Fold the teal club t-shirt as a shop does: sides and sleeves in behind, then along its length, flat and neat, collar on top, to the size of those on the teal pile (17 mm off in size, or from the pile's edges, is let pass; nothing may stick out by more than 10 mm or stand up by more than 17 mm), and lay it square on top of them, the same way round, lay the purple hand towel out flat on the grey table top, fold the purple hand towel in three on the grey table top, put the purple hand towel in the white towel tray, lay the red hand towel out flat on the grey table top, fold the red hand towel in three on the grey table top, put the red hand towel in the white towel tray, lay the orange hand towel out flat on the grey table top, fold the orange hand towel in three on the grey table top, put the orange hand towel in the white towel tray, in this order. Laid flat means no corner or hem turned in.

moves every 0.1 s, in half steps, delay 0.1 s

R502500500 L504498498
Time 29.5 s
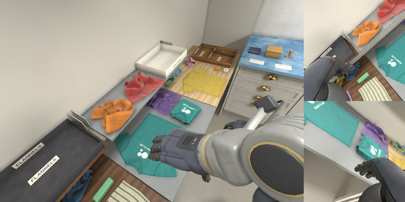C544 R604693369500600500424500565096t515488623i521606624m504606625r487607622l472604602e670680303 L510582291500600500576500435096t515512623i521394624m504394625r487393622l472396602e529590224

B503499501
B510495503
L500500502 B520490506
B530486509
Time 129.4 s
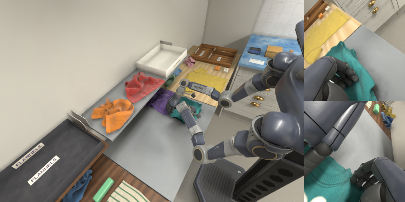C544 R525724454487598511435500424040t515519624i521574625m504575625r487575622l472577609e611679431 L556724431500600500435500424040t515480624i521426625m504426625r487425622l472424610e552680338

R500498498t499500500
L502500500
hold
R502500498
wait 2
Rt500501500 Lm499499500
hold
Rt501501500
hold
Ri500499500r500498499l500499500 Li500501500m500501500r500502500
Rt500504500i500498500m500499500r500494499l500494500 Lt501496500i500502500r500506500l500505500
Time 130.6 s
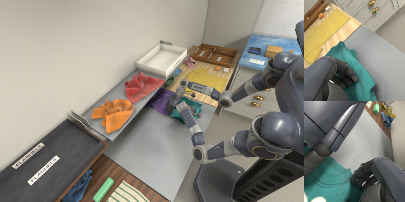C544 R525724454487598511435500424039t515520624i521574625m504575625r487575622l472577609e611679431 L556724431500600500435500424040t515481624i521426625m503425625r487426622l472424610e552680339

Rt501511498i500495499m500498499 Lt501490498i500505499m501503499
Rt501517496i500492498m500495499r500496500 Lt501483497i499508499m501504499l500505500
Rt501514497i500492499r500497500l500497500 Li499508498m500504499r500502500
Rt501510498i500494499m500496500 Lt501490498i500506499m500504500r500502500l500503500
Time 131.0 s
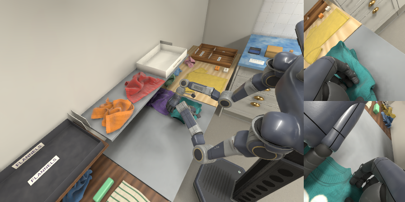C544 R525724454487598511435500424019t516534621i521566624m504570624r487569621l472571609e611679431 L556724431500600500435500424020t516466622i520434624m504429624r487431622l472429610e552680339

Ri500496500m500496500r500497500l500497500 Li500504499m500504500r500504500l500504500
Rt500504500i499496500m500496500r500496500l500496500 Lt500496499i500504500m500504500r500504500
Rt500501500r500496500l500496500 Lt500498500r500504500l500503500
Rt500503500i500496500m500497500r500496500l500496500 Lt500496500i500504500m500503500r500503500l500503500
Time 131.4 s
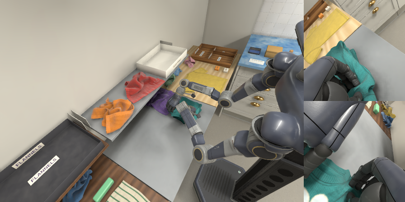C544 R525724454487598511435500424010t516539621i520562624m504566624r487564621l472566609e611679431 L556724431500600500435500424010t516461621i521439624m504434624r487436622l472434610e552680339

Rt499500500i500498500r500497500l500497500 Lt500498500m500503500r500503500l500503500
Rt500504499i500496499m500497500r500497500l500497500 Lt500495499i500504499m500504500r500503500l501503500
Rt500502500i500497499m500497500r500497500l500497500 Lr500503500l501503500
Rt501506499i500496499m500497500 Lt501495499i500504500m500503500l500503500
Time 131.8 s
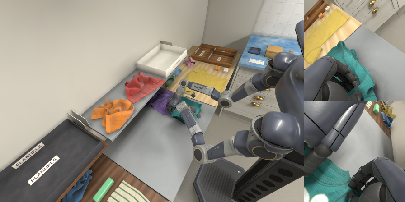C544 R525724454487598511435500424005t516541621i521559624m504563624r487560621l472562609e611679431 L556724431500600500435500424004t516458621i521441623m504438624r487439622l473437610e552680339

Rt500506498i500496499m500497499r500498500 Lr500502500
Rt500506498i500495499m500497499r500498500l500498500 Lt501495498i500505499m500503499r500502500l500502500
Rt500506498m500497499 Lt500494498i500506498m500504499r500503500l500503500
Rm500498500r500498500
Ri500495499m500498500l501498500
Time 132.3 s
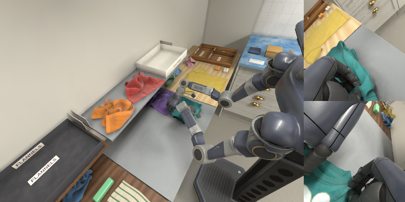C544 R525724454487598511435500424000t516544621i521558624m504559623r487558621l472560609e611679431 L556724431500600500435500424001t516457621i521442624m504441624r487443622l472441610e552680339

Lt501493498i500506498r500501500
Rt501506498i500494498m500498500r500499500 Lr500501500l500501500
Rr500498500l500499500 Li499507498m500502499
Rt501507498i499494498l500499500 Lr500501500
Ri499493498m500499500 Lm500503500
Rl500499500 Lt501493497r500501500l500501500
Rt501507497m500498499r500499500l500499500 Lt501492497
Rt501508497i500492497l500499500 Li500508497r500501500
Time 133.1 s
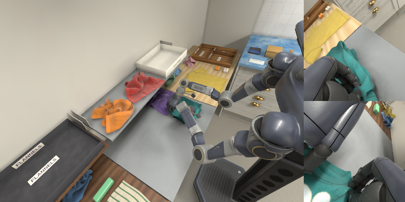C544 R525724454487598511435500424000t516544621i521558625m504557624r487554621l473556609e611679431 L556724431500600500435500424000t516457621i521442625m504442625r487445622l472444610e552680339

Rl500499500 Lm501503498
Rm500498500 Lr500501500l501501500
hold
Lm500503499
Rr500499500
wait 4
R502498500
Rl500499500
hold
hold
hold
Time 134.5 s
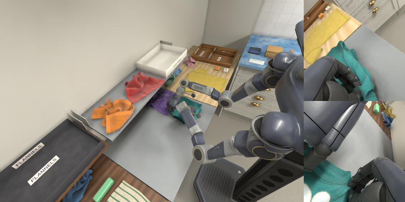C544 R525724454487598511435500424000t516544622i521558625m504556624r487553621l472555609e611679431 L556724431500600500435500424000t516457621i521442625m504443625r487446622l473445610e552680339

L502498498
R502490500 L502490498
R504480502 L502480500
R504476502 L502476502
R504476502 L504476502
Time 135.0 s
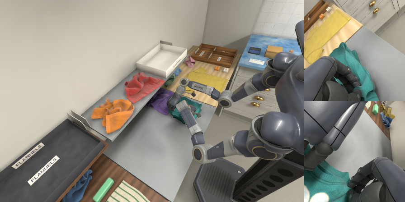C544 R526721454487598511435500424000t516544622i521558625m504556624r487553621l472555609e611679431 L556721431500600500435500424000t516457621i521442625m504443625r487446622l473445610e551679339

R502476502 L504476502
R502476502 L504476502
R504476500 L504476500
R504474500 L504476500
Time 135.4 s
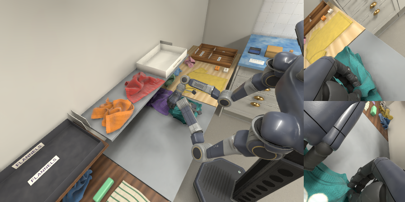C544 R526716455487598511435500424000t516544622i521558625m504556624r487553621l472555609e611679432 L556716432500600500435500424000t516457621i521442625m504443625r487446622l473445610e550678340

R504476502 L502476502
R502478502 L502478502
R502486500 L502486500
hold
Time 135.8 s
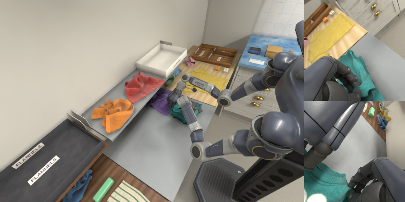C544 R526711456487598511435500424000t516544622i522558625m504556624r487553621l472555609e610678433 L557711433500600500435500424000t516457621i521442625m504443625r487446622l473445610e549677341

hold
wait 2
R508492506498498502500 L508492506498500502500
R514486514496498504500 L516486514498500506500
R516482518496500504500 L518484516498500506500
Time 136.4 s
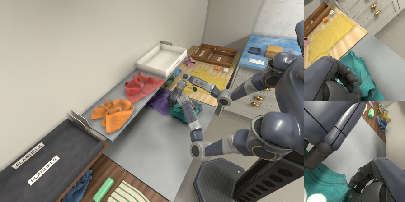C544 R528710457485598509436498423000t516544622i522558625m504556624r487553621l472555609e611678433 L558710434498600499435498424000t516457621i521442625m504443625r487446622l473445610e549676343

R518482516496500504500 L518482516498500506500
R518482516496500504500 L518484516498500506500
R518484516496500504500 L518484514498500506500
R516484516496500504500 L516484514498500506500
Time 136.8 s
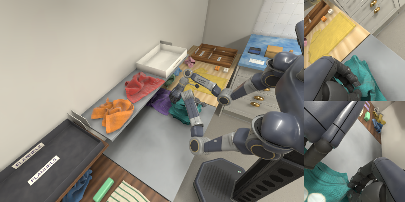C544 R531706461482598506436493424000t516544622i522558625m504556624r487553621l472555609e612678435 L561707438493600497435494424000t516457621i521442625m504443625r487446622l473445610e548674348

R516484516496500504500 L516484516498500508500
R516484516494500504500 L518484516498500508500
R516484514 L518484514498500506500
R516484516496500502500 L516484514498500506500
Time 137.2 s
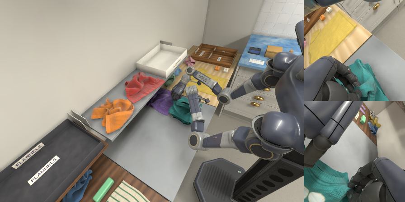C544 R535703465480598503436489424000t516544622i522558625m504556624r487553621l472555609e613677437 L565703442488599495436489424000t516457621i521442625m504443625r487446622l473445610e548671353

R514484516496500504500 L516484514498500506500
R510490508 L510488508
R504496500
hold
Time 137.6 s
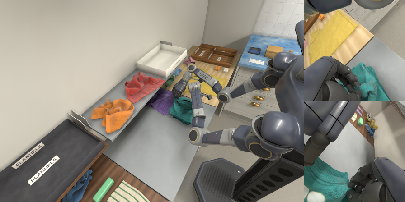C544 R536701467478597501436486424000t516544622i522558625m504556624r487553621l472555609e613677438 L567701444485599494436486424000t516457622i521442625m504443625r487446622l473445610e548669356

hold
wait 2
L500500498
L500500496
L500500496
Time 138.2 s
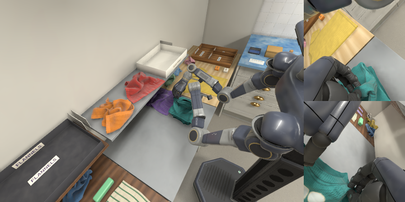C544 R536701467478598501436486424000t516544622i522558625m504556624r487553621l472555609e613677438 L566701444486599494436486424000t516457622i521442625m504443625r487446622l473445610e548669356

hold
hold
hold
B500496500
B499485500
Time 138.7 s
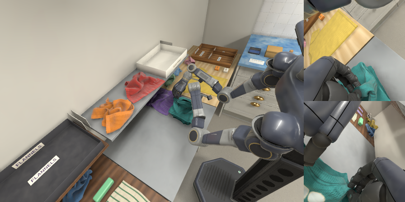C544 R536701467478598501436486424000t516544622i522558625m504556624r487553621l472555609e613677439 L566701444486599494436486424000t516457622i521442625m504443625r487446622l473445610e548669356

B498471500
B497459500
B497451499
R508500506498502502500 B497447499
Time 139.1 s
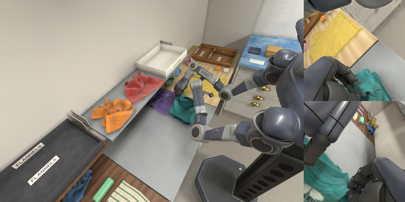C544 R544701478478598501436487424000t516544622i522558625m504556624r487553621l472555609e623677452 L575701455486599495436487424000t516457622i521442625m504443625r487446622l473445610e558669370

L502498500498500500500 B497448499
L498498494 B497453500
R496496492 B497462500
L496498492 B498474500
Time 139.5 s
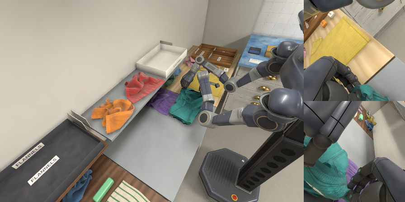C544 R559702497477597500436485425000t516544622i522558625m504556624r487553621l472555609e636677468 L589701474486599493436485425000t516457622i521442625m504443625r487446622l473445610e571669387

B499488500
hold
hold
hold
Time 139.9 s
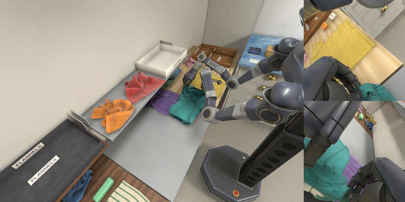C544 R561701500478597501436486425000t516544622i522558625m504556624r487553621l472555609e638677470 L591701477486599494436486424000t516457622i521442625m504443625r487446622l473445610e572669389

hold
hold
hold
hold
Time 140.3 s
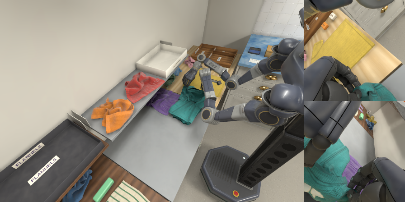C544 R561701500477597501436486425000t516544622i522558625m504556624r487553621l472555609e638677471 L591702477486599493436486425000t516457622i521442625m504443625r487446622l473445610e573668389

hold
hold
hold
hold
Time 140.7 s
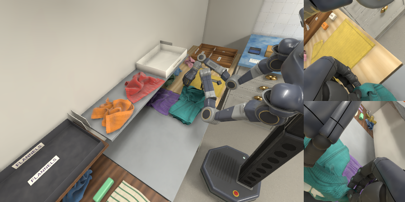C544 R561701500478597501436486425000t516544622i522558625m504556624r487553621l472555609e638677471 L591701477486599494436486424000t516457622i521442625m504443625r487446622l473445610e573668389

hold
R508508506 L508508506
R516518514 L516518514500500498500
R518522518 L518520518
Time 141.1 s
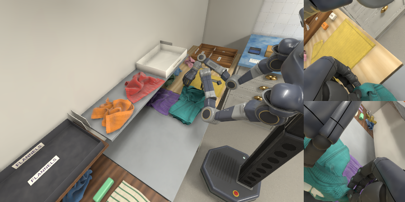C544 R562703501478597501436486425000t516544622i522558625m504556624r487553621l472555609e639677471 L592703478486599494436486424000t516457622i521442625m504443625r487446622l473445610e574668390

R518520516 L518520518498500498500
R516520516 L516520514
R514522514 L514522512
R514522512 L514522512500500498500
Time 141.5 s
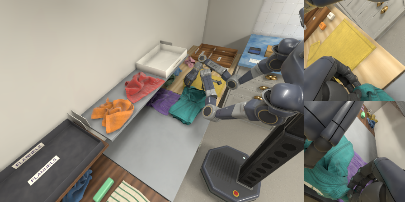C544 R566708505477597500436485425000t516544622i522558625m504556624r487553621l472555609e640678472 L596708482487599492436486425000t516457622i521442625m504443625r487446622l473445610e576668394

R514522510 L512522512
R512522510502500498500 L512522510500500498500
R512524510502500496500 L512524510
R510524510 L512524508502500498500
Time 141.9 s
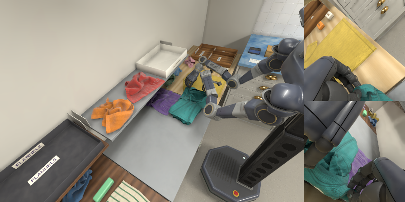C544 R569713508478598501436487425000t516544622i522558625m504556624r487553621l472555609e642678473 L599713485489599492436486425000t516457622i521442625m504443625r487446622l473445610e578667396

R510524508502500498500 L510524508
R510524508 L510526508502500496500
R510524506500498498500 L510524508
R508524506500500496500 L508526506
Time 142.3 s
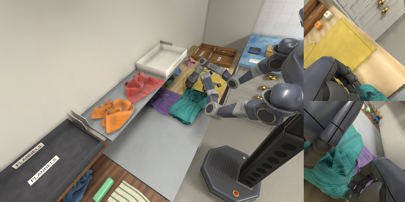C544 R571720511480598501436488424000t516544622i522558625m504556624r487553621l472555609e642678474 L601720488491599493435489425000t516457622i521442625m504443625r487446622l473445610e581668398

R508524508502500496500 L508526506502500498500
R508526506 L506526504502498496500
R506526504502500498500 L506526504
R506526504 L506528504500500498500
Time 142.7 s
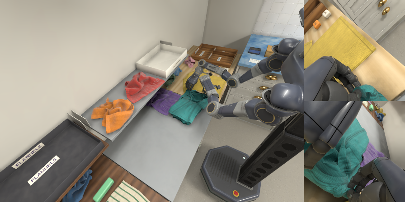C544 R572725513482598502436490424000t516544622i522558625m504556624r487553621l472555609e642677475 L602725490493600493436490424000t516457622i521442625m504443625r487446622l473445610e583668399

R506524504502500498500 L506524504502500498500
R504514500 L504514500502500498500
hold
R500498496
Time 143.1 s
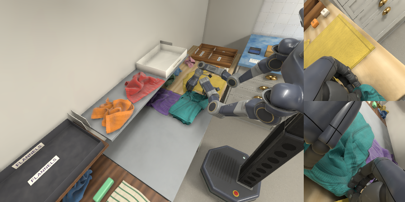C544 R573730514483599503435491424000t516544622i522558625m504556624r487553621l472555609e642677475 L603730491494600494435491424000t516457621i521442625m504443625r487446622l473445610e585668400

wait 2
Lt500493498i500508498m500502499
Rt500504499i499494499m500499500r500501500l500502500 Lt500495498i500506498
Rt499494502i499500500m500504501r500507500l500507500 L502498498t500497499m500501499
Rt499488503i500504501m500506501r500509500l500506500 Lt499500500i499503499m500500499r500498500l499498500
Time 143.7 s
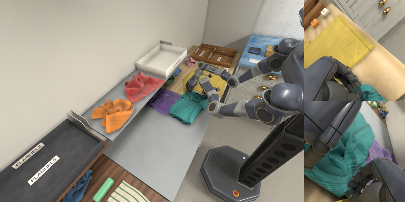C544 R573730514484599503435491424000t516544622i521557625m504556624r487554621l472556609e642677475 L603730491494600494435491424000t516457622i521442625m504443625r487446622l473445610e585668400

R502498498t499487502i500505500m500506501r500508500l500507500 Lt499506501i499498500m500497500r500494500l500494500
Rl500505500 Lt499510503i500495501m500496501r500492500l500492500
Rt500497500 Lt500510502m500496501r500493500
Ll500496500
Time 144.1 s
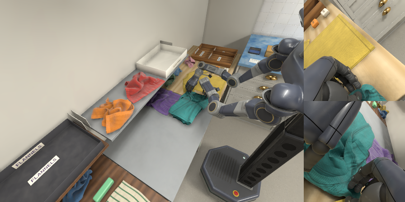C544 R573730514483599503435491424016t515531624i521562625m504562625r487563621l472564609e642677475 L603730491494600494435491424010t515465624i521440625m504439625r487440622l473438610e585668400

Li500499500
hold
Rt500496500i500504500m500504500r500504500l500504500 Lt500504500i500496500m500497500r500496500l500496500
R500496498 L502498498m500496500
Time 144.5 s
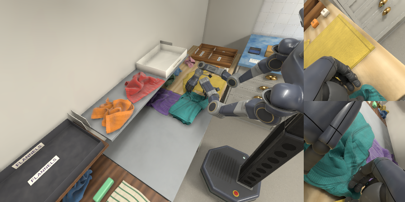C544 R573730514484599503435491424018t515530624i521563625m504563625r487564621l472566609e642677475 L603730491494600494435491424018t515470624i521437625m504437625r487436622l473435610e585668400

R502496498t500496500i500504500m500504500r500504500 Li500496500l500496500
R502496500t500495500i500505500m500505500r500505500l500505500 L502496500t500505500i500495500m500495500r500495500l500495500
R502496500l500504500 Lt500504500i500497500r500497500
R502494500t500493500i500507500m500507500r500507500l500507500 L502496498t500508500i500493500m500493500r500493500l500493500
